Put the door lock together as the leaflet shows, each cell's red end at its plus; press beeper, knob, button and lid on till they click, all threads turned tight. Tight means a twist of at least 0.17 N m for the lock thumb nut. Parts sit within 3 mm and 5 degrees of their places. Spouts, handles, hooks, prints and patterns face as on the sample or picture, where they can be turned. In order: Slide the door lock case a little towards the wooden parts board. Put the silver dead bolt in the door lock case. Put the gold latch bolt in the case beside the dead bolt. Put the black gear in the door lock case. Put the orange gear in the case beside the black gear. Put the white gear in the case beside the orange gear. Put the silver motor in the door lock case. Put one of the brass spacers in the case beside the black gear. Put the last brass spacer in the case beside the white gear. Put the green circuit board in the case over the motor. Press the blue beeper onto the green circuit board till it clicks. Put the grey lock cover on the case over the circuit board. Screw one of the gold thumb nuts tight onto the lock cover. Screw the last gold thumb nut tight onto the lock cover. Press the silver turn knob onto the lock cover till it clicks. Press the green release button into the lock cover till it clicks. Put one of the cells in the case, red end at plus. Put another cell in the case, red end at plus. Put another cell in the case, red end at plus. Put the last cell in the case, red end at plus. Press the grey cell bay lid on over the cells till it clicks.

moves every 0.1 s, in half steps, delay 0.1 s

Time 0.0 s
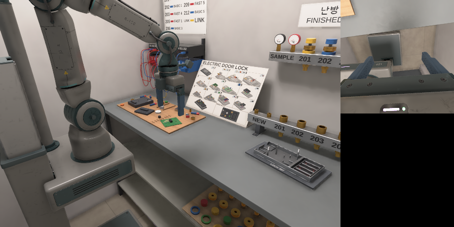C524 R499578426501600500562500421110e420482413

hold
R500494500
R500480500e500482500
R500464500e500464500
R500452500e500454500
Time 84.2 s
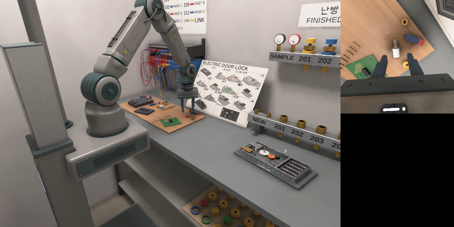C524 R520622523501600501600499503044e481492486

R500500500
hold
R500502500500500500488
R500512500
R498526499
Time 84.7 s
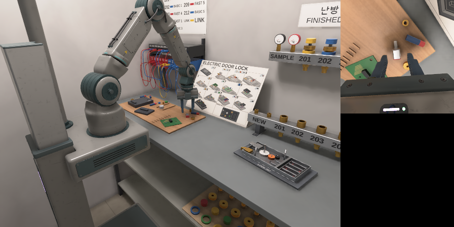C524 R520622523501600501600499503042e482492487

R498530499499500502500
R498522499
R500512500
hold
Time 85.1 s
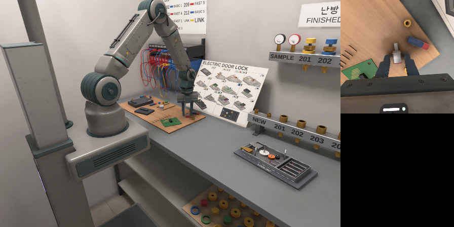C524 R520628523500600500600500503032e484496489

hold
hold
R500500500500500500481
hold
hold
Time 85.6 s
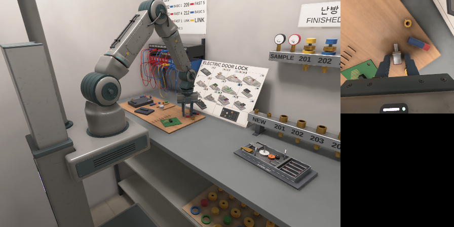C524 R520628523500600500600500503018e484496489

hold
R503492499
R505476491
R516460476500496500500
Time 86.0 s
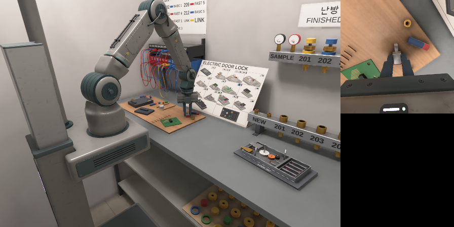C524 R521626522500600501600500503018e484495488

R533454450500492500500
R548456427500488500500
R557462413500488500500
R558470411500488500500e518480443
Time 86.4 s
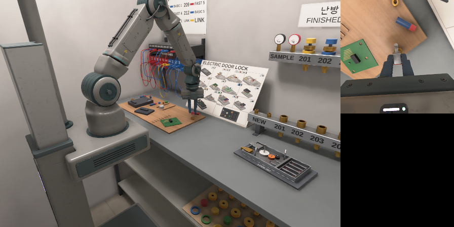C524 R529617508500600501599500510018e486488476

R558476409500488500500
R560480410500486500500
R561482408498486499500
R561484408498486499500
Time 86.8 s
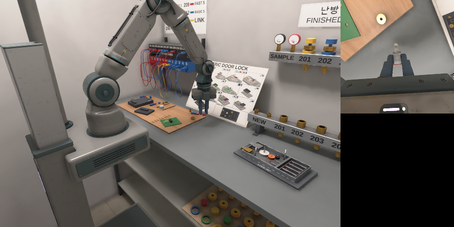C524 R540613492500600501598500519018e489486467

R560486410500488500500
R560488410500488500500
R561490408500486500500
R561492408500486500500
